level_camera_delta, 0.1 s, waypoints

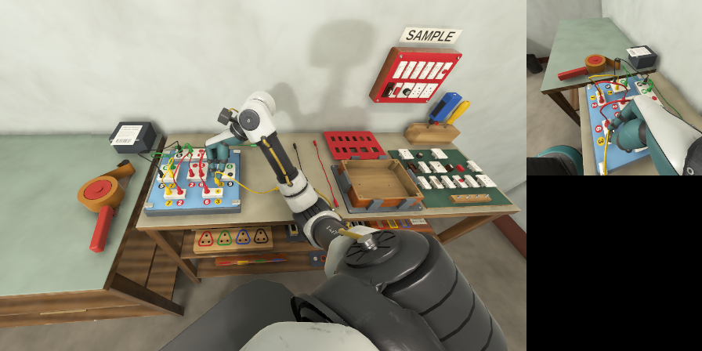R -116 445 375, -12 85 -52, -85 19 50, 0, tips 14 36 126, 18 51 125, 7 45 66, -10 41 59, -22 41 53. Base. Head -38 46. Camera 578, 4 77 64, 100 -5 0

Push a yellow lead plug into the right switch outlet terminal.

R499510500498506497500t502514496i501491497m500500500r500500501l500500500 B500500500 E501500
